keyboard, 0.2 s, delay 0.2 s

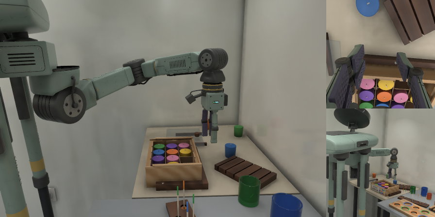R 150 287 706, -1 100 -1, 9 -1 -100, 51. Base. Camera 386, -1 26 97, 100 4 0

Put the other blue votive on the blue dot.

> d21 f1 w8 q2
